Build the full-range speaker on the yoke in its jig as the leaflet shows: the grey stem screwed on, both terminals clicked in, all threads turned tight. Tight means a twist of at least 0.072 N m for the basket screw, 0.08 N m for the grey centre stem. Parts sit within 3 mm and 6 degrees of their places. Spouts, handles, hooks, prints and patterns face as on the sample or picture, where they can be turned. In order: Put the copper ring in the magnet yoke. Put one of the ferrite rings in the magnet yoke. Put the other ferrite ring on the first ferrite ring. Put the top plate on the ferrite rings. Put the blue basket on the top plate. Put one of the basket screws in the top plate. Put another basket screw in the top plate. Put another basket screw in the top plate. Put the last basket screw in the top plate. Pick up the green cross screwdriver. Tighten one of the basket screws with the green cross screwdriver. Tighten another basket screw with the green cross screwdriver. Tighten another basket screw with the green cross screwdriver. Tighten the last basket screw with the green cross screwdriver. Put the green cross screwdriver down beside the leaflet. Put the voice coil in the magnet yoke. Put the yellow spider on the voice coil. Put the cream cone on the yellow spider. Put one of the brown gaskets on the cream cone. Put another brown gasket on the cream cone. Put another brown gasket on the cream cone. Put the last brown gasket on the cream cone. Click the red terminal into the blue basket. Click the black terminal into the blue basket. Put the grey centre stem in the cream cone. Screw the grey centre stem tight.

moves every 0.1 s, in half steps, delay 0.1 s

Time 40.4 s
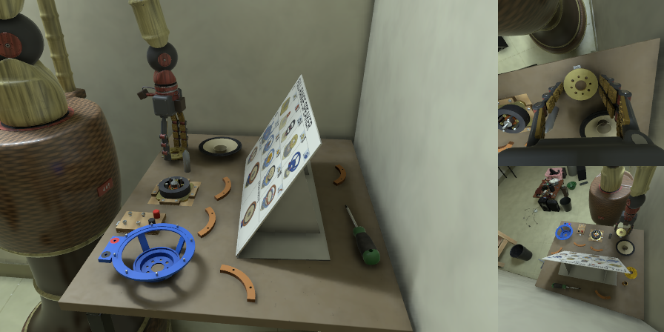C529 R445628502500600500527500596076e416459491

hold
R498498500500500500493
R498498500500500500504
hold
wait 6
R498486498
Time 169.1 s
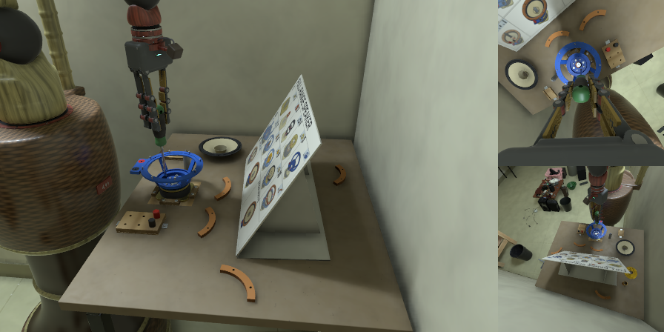C529 R449583452499600501445500417031e381437468

hold
hold
R498500500500550500500
R498500498500600500500
R498502498500626500500
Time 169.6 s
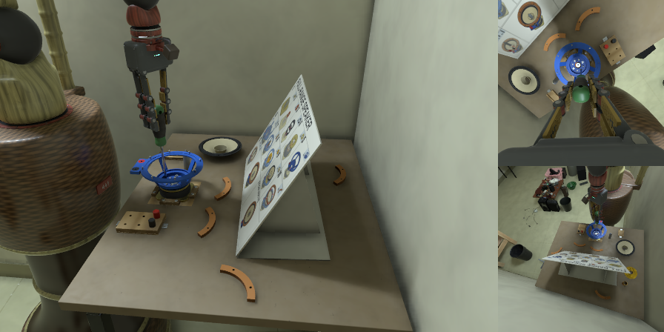C529 R449583452499600501421500438031e381437468

R498502498500628500500
R498502498500630502500
R498502498500630500500
R496502497500630500500
R496502499500630500500
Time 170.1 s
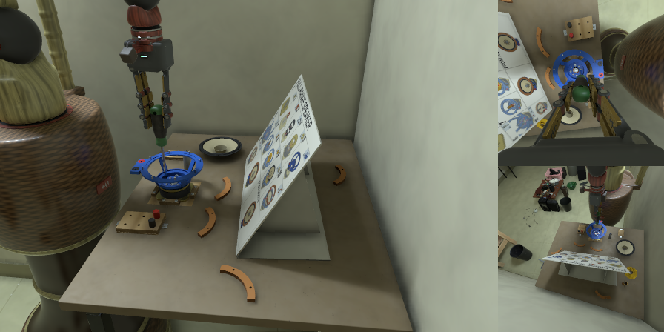C529 R449583452499600501410498544031e382437468

R496502499500630500500
R498502500498630500500
R498502500500630500500
R498502500500630500500
R496502497500630500500
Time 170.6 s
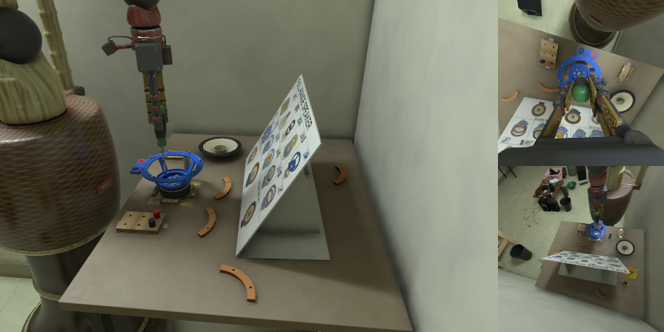C529 R449583452498600501501499600031e382437468

R496502499498628500500
R496502499498630500500
R496502499498630500500
R496502499498630500500
R498502500498630500500
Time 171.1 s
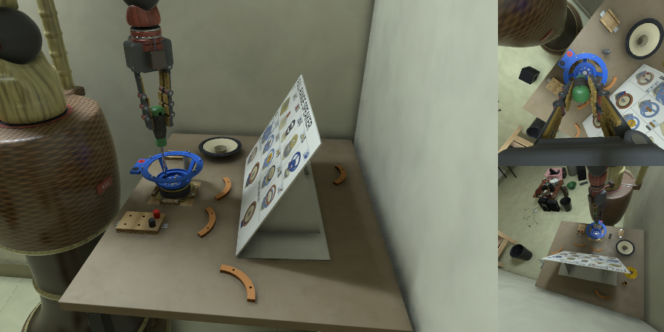C529 R449583452499600501590501543031e381436468

R498502500498630500500
R498502498500630500500
R498502498500628500500
R498500498500620500500
R498492500498580500500
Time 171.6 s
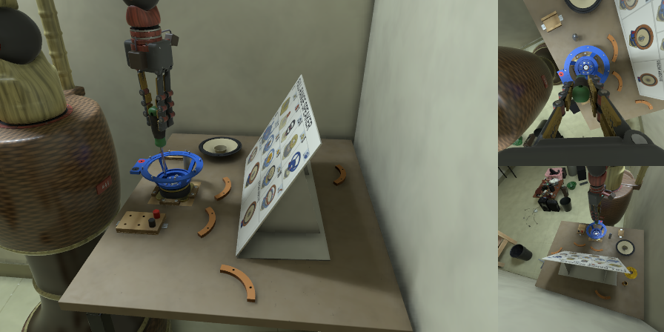C529 R449583452499600501579502439031e382436468

R498486500498526500500
R498486500498458500500
R496490497500406498500
R496496497502378498500
R496496497502372500500
